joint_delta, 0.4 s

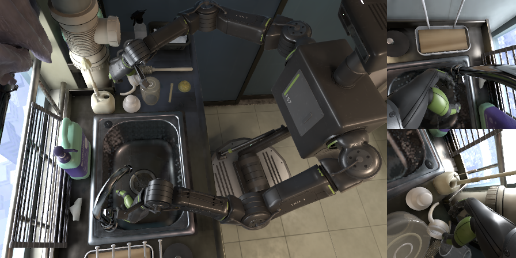R joints 76 44 -77 73 -128 81 -162, 594 -371 90, -26 -42 -87, 95 1 -30, 48, tips 15 16 124, 24 78 125, 6 79 125, -10 40 67, -21 39 59. L joints 55 8 -27 64 24 -86 130, 692 111 98, 52 -64 -57, -5 -68 73, 43, tips 15 -18 125, 24 -76 125, 7 -76 125, -10 -40 66, -21 -39 60. Torso joints 394. Base. Camera 604 323 1015, -20 -40 -89, -96 26 10

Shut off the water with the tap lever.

R494494495478508506491501t500500500i500500500m500499501r500500500l500500500 L500500500499500500500501t500500500i500500500m500500500l500500500 B500500500
